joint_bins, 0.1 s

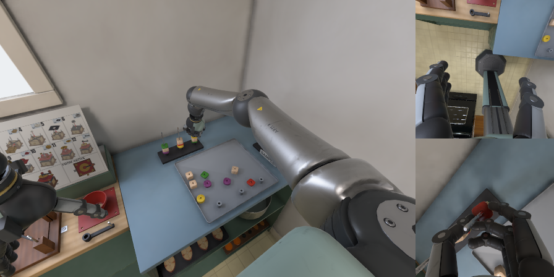R joints 87 24 -117 38 -52 8 -114, 785 -368 108, 35 -10 -93, -66 -74 -17, 0, tips 0 -26 145, 23 15 147, 0 -15 123, -23 -20 110. L joints 138 34 -112 130 -69 34 -85, 389 133 365, 0 0 -100, 0 -100 0, 126, tips 0 76 145, 23 -74 147, 0 -74 147, -23 -74 147. Torso joints 843. Base. Head -32 42. Camera 128 -45 727, 63 -39 -67, -53 -85 0

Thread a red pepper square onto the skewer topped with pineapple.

128 128 128 127 128 128 128 0 128 128 128 128 128 128 128 128 128 128 128 128 128 128 128 128 128 128 128 255 128 128 128 128 128 128 128 128 128 128 128 128 128 128 128 128 128 128
